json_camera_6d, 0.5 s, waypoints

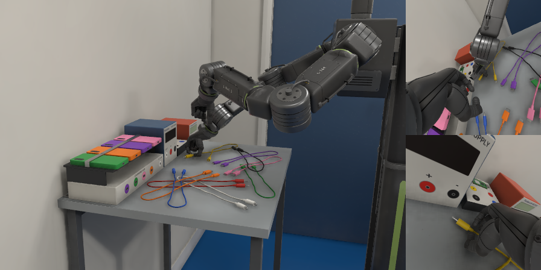R -38 82 1489, -16 98 15, -66 -22 72, 6, tips 14 26 90, 15 53 92, 6 37 62, -8 34 56, -18 33 50. L 11 -33 1283, -1 97 24, 34 23 -91, 6, tips 15 -26 91, 15 -52 92, 5 -37 62, -8 -34 55, -18 -33 50. Base. Camera 1255, 1 -97 -24
{"right": {"position": [-0.038, 0.082, 1.489], "rotation": [-0.731, -0.017, -0.682, -0.663, -0.219, 0.716], "gripper": 0.006, "thumb": [0.014, 0.026, 0.090], "index": [0.015, 0.053, 0.092], "middle": [0.006, 0.037, 0.062], "ring": [-0.008, 0.034, 0.056], "little": [-0.018, 0.033, 0.050]}, "left": {"position": [0.011, -0.033, 1.283], "rotation": [0.942, -0.072, 0.328, 0.335, 0.228, -0.914], "gripper": 0.006, "thumb": [0.015, -0.026, 0.091], "index": [0.015, -0.052, 0.092], "middle": [0.005, -0.037, 0.062], "ring": [-0.008, -0.034, 0.055], "little": [-0.018, -0.033, 0.050]}, "base": [0.000, 0.000, 0.000]}

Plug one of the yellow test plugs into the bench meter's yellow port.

{"right": {"position": [-0.038, 0.085, 1.490], "rotation": [-0.730, -0.019, -0.683, -0.663, -0.221, 0.715], "gripper": 0.000, "thumb": [0.015, 0.031, 0.090], "index": [0.015, 0.047, 0.092], "middle": [0.005, 0.037, 0.062], "ring": [-0.008, 0.034, 0.055], "little": [-0.018, 0.033, 0.049]}, "left": {"position": [0.011, -0.033, 1.283], "rotation": [0.942, -0.072, 0.328, 0.335, 0.227, -0.914], "gripper": 0.006, "thumb": [0.015, -0.026, 0.091], "index": [0.014, -0.053, 0.091], "middle": [0.005, -0.036, 0.062], "ring": [-0.008, -0.034, 0.056], "little": [-0.018, -0.033, 0.051]}, "base": [0.000, 0.000, 0.000]}
